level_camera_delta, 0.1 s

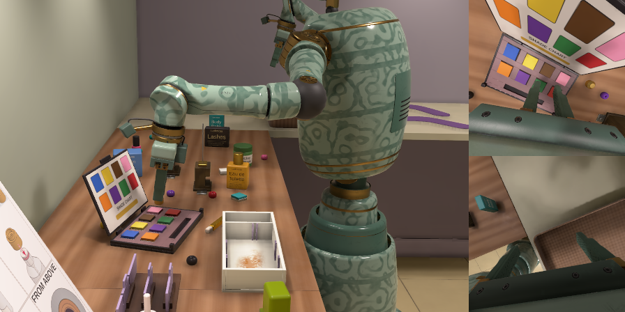R 158 261 2132, -26 96 4, 16 0 99, 110. L -152 425 1147, -15 99 1, -2 -2 100, 26. Base. Camera 499, 1 28 96, 100 -2 0

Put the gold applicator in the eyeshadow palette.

R500500500 L519500500502482497500 B500500500
